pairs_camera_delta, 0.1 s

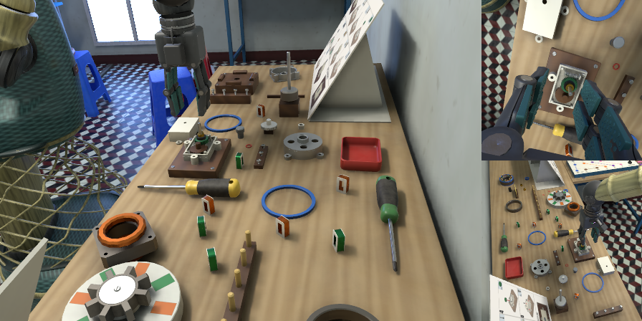R -103 -117 808, 8 85 51, 98 3 -20, 44. Camera 423, -8 -86 -51

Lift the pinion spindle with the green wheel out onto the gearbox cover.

position x=+8 y=+11 z=-19 rotation rx=-0.3 ry=+0.1 rz=-0.1 grip=-1
